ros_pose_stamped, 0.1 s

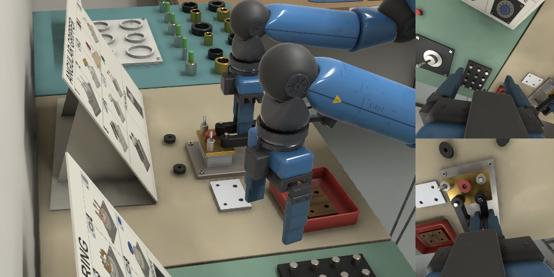R 464 -189 65, 0 0 -100, 0 -100 0, 19. L 534 217 163, 0 0 -100, 24 -97 0, 94. Base. Camera 819 961 770, -20 -83 -52, -98 22 4
right_pose: {position: {x: 0.4642, y: -0.1894, z: 0.0647}, orientation: {x: 1.000, y: 0.002, z: 0.000, w: 0.001}}
right_gripper: {position: 0.0188}
left_pose: {position: {x: 0.5339, y: 0.2168, z: 0.1625}, orientation: {x: 0.993, y: 0.121, z: -0.001, w: 0.002}}
left_gripper: {position: 0.0940}
base: {forward: 0.0000, left: 0.0000, turn_left: 0.000}

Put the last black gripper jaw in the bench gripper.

right_pose: {position: {x: 0.4644, y: -0.1894, z: 0.0643}, orientation: {x: 1.000, y: 0.002, z: 0.000, w: 0.001}}
right_gripper: {position: 0.0328}
base: {forward: -0.0001, left: 0.0001, turn_left: 0.000}
